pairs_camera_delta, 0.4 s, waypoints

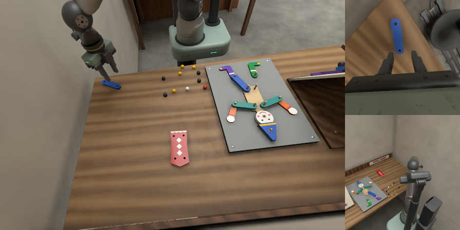R -249 -168 644, 10 51 86, 46 -79 41, 41. Camera 517, -9 -50 -86

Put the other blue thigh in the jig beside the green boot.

position x=-27 y=+5 z=+16 rotation rx=-0.2 ry=-1.3 rz=-1.8
